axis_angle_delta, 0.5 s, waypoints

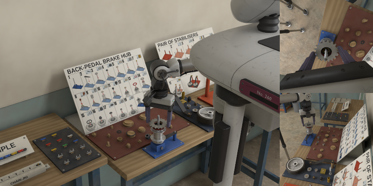R 606 10 130, 0 0 -100, 82 58 0, 75. Camera -442 791 948, 74 -49 -47, -55 -84 1

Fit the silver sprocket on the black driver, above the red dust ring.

position: 0.0 0.0 -1.2; rotation: -0.99 -0.10 0.03 0.3; gripper: 7.0
